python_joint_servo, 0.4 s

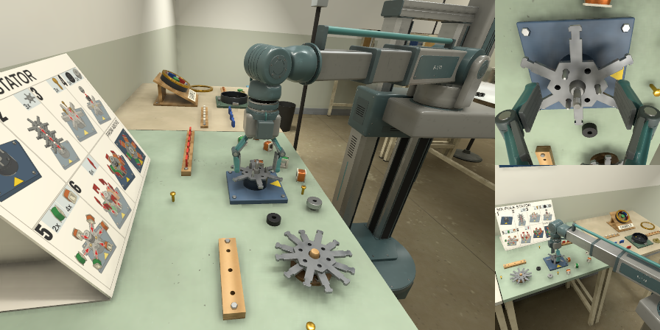R joints 67 91 127 153 0 -91 -67, 345 -679 907, 0 0 -100, 0 100 0, 79. Torso joints 636. Camera 885 -799 1204, -87 16 -47, 14 99 7
arm.servo_j([1.161, 1.581, 0.127, 0.153, 0.001, -1.581, -1.161])
arm.gripper.move(0.079)
torso.move(0.636)

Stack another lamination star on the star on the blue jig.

arm.servo_j([1.080, 1.633, 0.135, 0.160, 0.000, -1.632, -0.953])
